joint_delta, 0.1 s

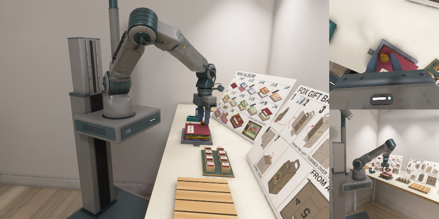R joints 36 53 74 122 -63 59 -167, 450 138 64, -1 0 -100, 87 -49 -1, 35. Torso joints 479. Base. Camera 791 -773 370, -50 83 -26, 86 52 0

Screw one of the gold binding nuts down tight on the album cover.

R502504502498500504477500 B500500500
